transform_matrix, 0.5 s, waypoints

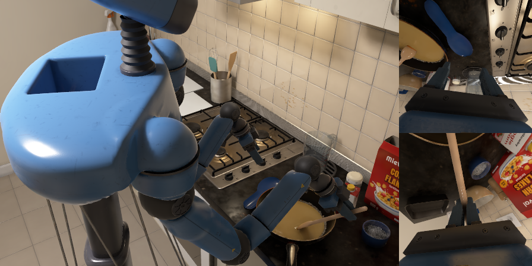R 634 18 189, 66 -17 -73, 50 82 27, 12. L 415 385 168, 49 -2 -87, 4 100 0, 70. Base. Camera 108 -810 1066, 6 84 -55, 100 -8 -2
right matrix: -0.552 0.504 0.664 0.634 0.547 0.820 -0.168 0.018 -0.629 0.271 -0.728 0.189; gripper: 0.012
left matrix: -0.868 0.042 0.495 0.415 0.037 0.999 -0.019 0.385 -0.495 0.001 -0.869 0.168; gripper: 0.070
base: 0.000 0.000 0.000

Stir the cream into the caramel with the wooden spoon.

right matrix: -0.553 0.505 0.663 0.575 0.547 0.820 -0.169 0.092 -0.629 0.270 -0.729 0.189; gripper: 0.000
left matrix: -0.868 0.042 0.495 0.415 0.037 0.999 -0.020 0.386 -0.495 0.001 -0.869 0.167
